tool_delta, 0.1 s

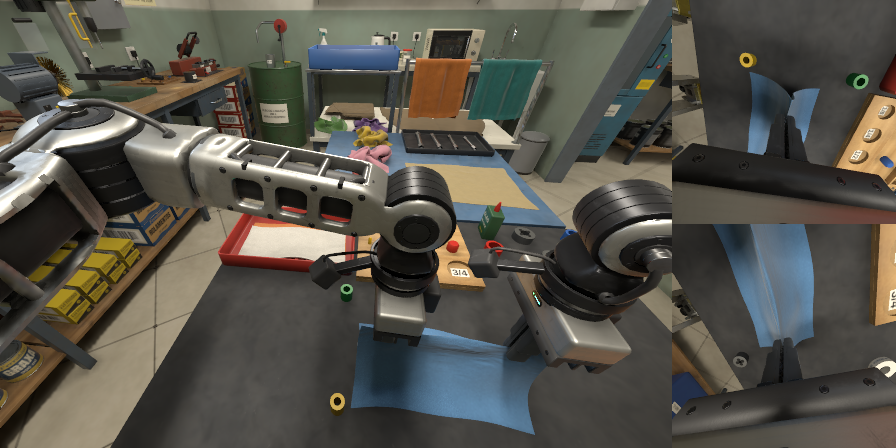R 238 339 157, 0 100 0, 16 0 99, 2. L 71 341 183, 0 100 -1, 15 1 99, 2. Base. Head 0 39. Camera 438, 0 63 78, 100 0 0

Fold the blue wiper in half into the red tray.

R500501476500500500498 L500501475500500500498 E501500
